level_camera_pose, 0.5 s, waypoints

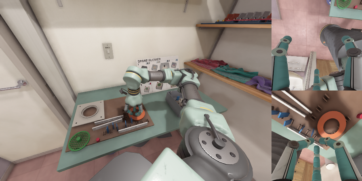R -8 424 361, 0 100 0, 91 0 40, 17, tips 0 -17 146, 14 8 146, -15 8 146. L -395 181 -46, 0 100 0, 58 0 81, 142, tips 0 82 147, 71 -41 147, -71 -41 147. Base. Head -42 36. Camera 527, 0 59 81, 100 0 0
R498606340500600500591500540017t500500500i500500500m500500500 L401545238500600500558500581142t500500500i500500500m500500500 B500500500 E500500

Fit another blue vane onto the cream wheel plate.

R494611339499600500589500546017
